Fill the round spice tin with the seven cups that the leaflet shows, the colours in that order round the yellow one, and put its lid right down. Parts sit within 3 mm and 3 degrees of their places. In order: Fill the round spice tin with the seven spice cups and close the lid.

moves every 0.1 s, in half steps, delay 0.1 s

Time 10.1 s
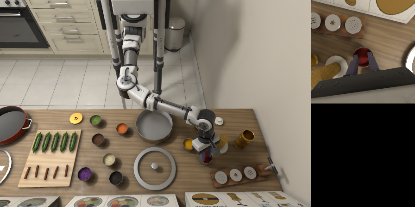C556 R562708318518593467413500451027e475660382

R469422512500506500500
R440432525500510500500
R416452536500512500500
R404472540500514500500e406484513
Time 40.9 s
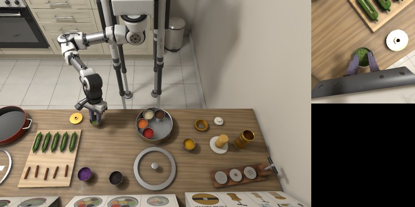C556 R429710365487595472409499541027e388665456

R510422500500496500500
R540420499500488500500
R574434497500482500500
R600458494500476500500e517470438
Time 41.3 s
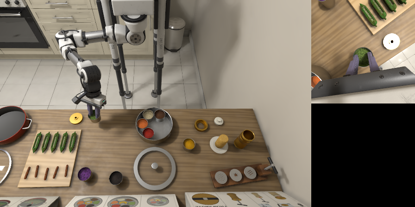C556 R434696365488595471407500536027e389658451

R610476494500474500500e520474433
R615490493500472500500e524480430
R616498495499470498500
R616500495502470499500
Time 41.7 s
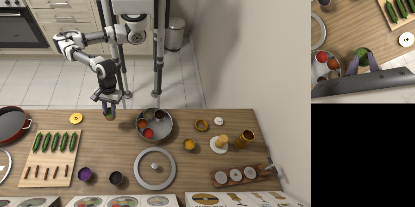C556 R456691364494595469402499518028e394654436

R616498495502468499500
R616498495500468500500e545492421
R616500495499468498500e551490423
R616500495499470498500e557488424
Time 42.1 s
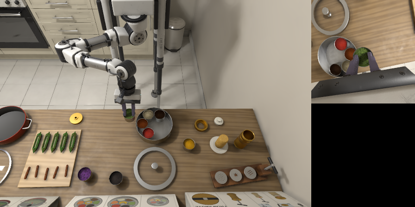C556 R479691362501595469400499496028e403652420

R616502495500472500500e566490422
R614502496500472500500e571492426
R612506496500474500500e575496430
R599514496499480498500e565502443
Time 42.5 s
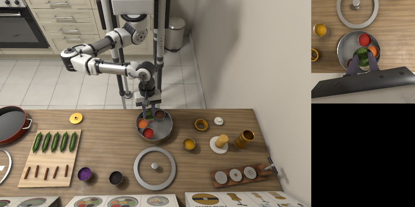C556 R503692361507595470403499476028e417651405

R583520495499484498500
R553524499499490498500
R528522500500494500500
hold
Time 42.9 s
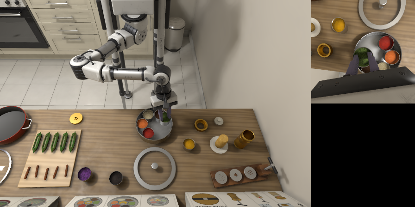C556 R517696360510595470406500467028e425652398

R502504499
hold
hold
hold
R497510500
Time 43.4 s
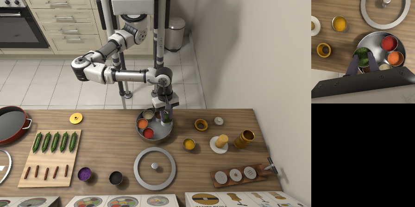C556 R518697360510595470406500466028e426653398

R496522498
R496536498
R500544500
R502544503
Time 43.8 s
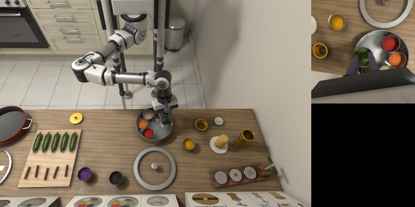C556 R517703360510595470406500466028e425656398

R505540506
R502530506
R504520505
R502512503
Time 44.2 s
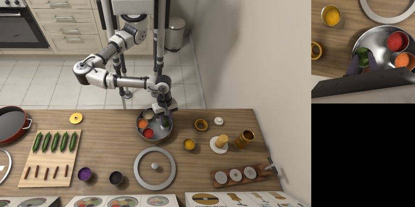C556 R518710361510595470406500466028e425660398

R501506502
hold
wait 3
R500502500500498500490
R500502500500498500490
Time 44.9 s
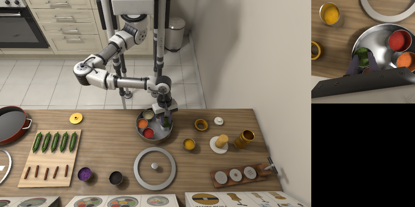C556 R518711361510595470406500466028e425660398

R500502500500500500490
hold
R500502500500500500490
R500500500500500500496
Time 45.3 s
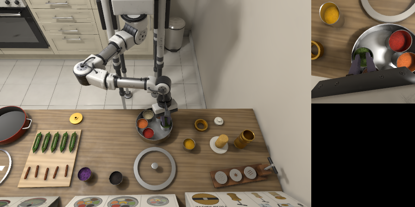C556 R518711361511595471406500465018e425661398

R500498500
R500486500
R498472497
R490450487500502500500
R479436476500506500500
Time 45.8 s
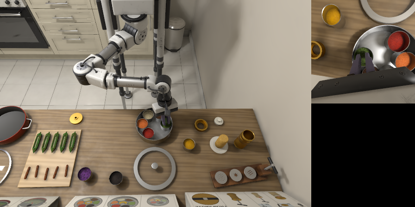C556 R518707361511595471406500466014e425658398

R457446452497510500500e483468514
R438470429497512500500e475478520
R426490413499516498500
R425498412499516498500
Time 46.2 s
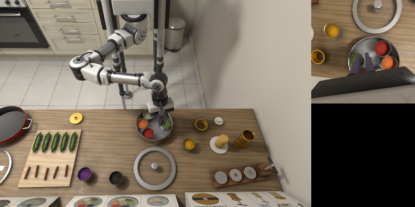C556 R508698350509595469404500472014e420654402

R423500413497518500500
R424502415496518501500
R423502413496520501500e494500505
R426502413497520500500e498498501
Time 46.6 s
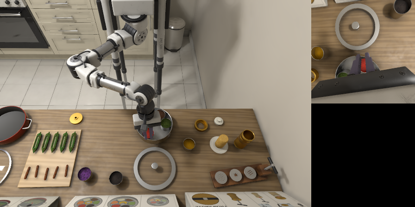C556 R493698332505594466401500485014e418656404

R426500413497518500500e503496498
R426502413497518500500
R426502413496516501500
R427506415496516501500
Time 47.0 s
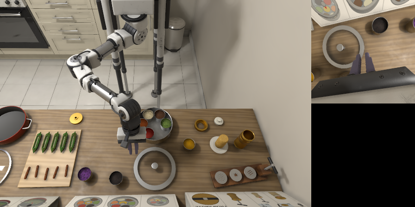C556 R477698315501594465400500498014e419656402

R435510424497512500500
R447516437497510500500
R466518458498506501500
R483518478498504501500
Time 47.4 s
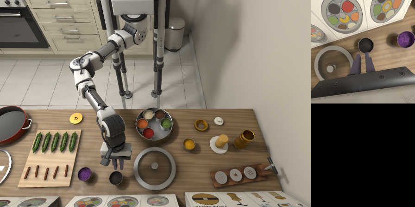C556 R465700301498593463400501506014e423657399

R493512491
hold
hold
hold
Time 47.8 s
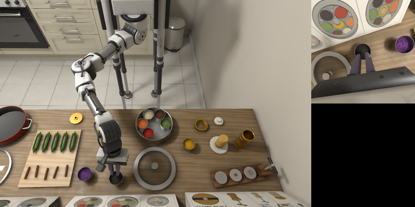C556 R463702299498593463400500507014e423658399

hold
R502510493
R502522486e511500491
R501534482e516508488
R499534483
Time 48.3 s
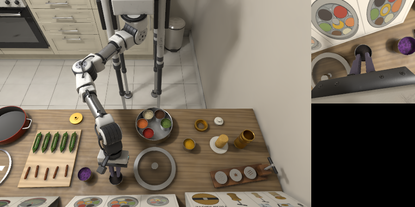C556 R463706296498593463400500507014e425659398

R500530490
R501520494500500500517
R500510497
R500504497
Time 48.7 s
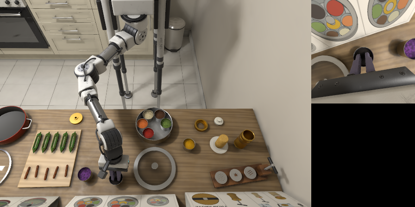C556 R463711295498593463400500507014e426661397

R500502500
hold
hold
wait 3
R500490500
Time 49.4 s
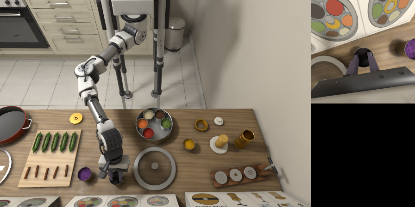C556 R463711295498593463400500507027e426662397

R500474500
R500448500
R504428505500498500500
R523424525500494500500e489456509
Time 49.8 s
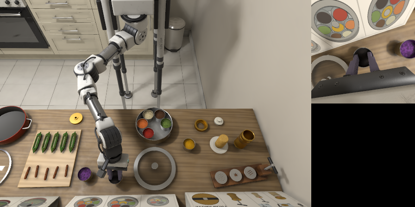C556 R464702295498593463400500507027e426658397

R543432548500490500500e481460515
R559452565500488500500
R567474575500488500500
R573488580500486500500
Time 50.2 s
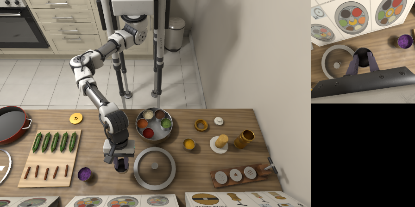C556 R474692307500593462400500499027e422652400

R573496582500484500500
R573500582502484499500
R572502581502484499500e492496506
R573502582502484499500
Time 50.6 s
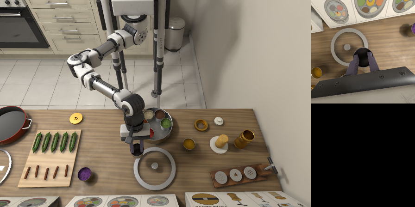C556 R489691323504593463401500488027e420652402

R573500582500484500500
R575504581502484499500
R571508576502486499500
R562514568502488499500e511498491
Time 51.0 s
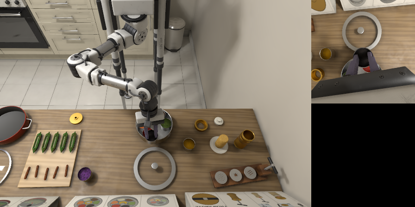C556 R504692339509593464403500477027e421652401

R549518555500492500500e511500491
R531520536500494500500
R518520519
R505512506
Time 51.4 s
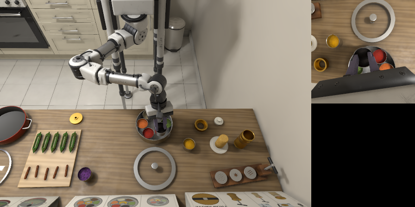C556 R511696347510593464404500473027e422653400

hold
R500500500
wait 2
R500500500
R500504503
R500508503
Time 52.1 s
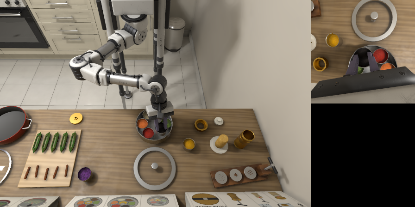C556 R511697347510593464404500473027e423654400

R498510501
R500510500
R500512500
R501512502
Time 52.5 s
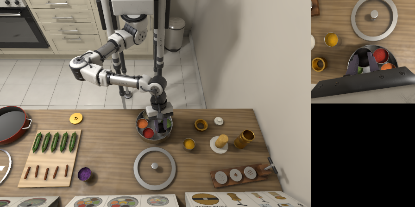C556 R511699348510593464404500473027e422655400

R500512500
R500512500
R500512500
R498512501
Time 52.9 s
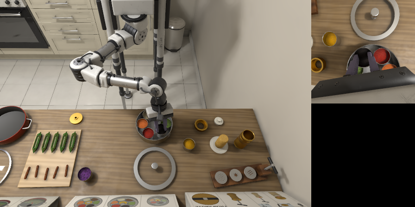C556 R511702348510593464404500473027e422656400

R498512501
R500512500
R502512499
R500512500
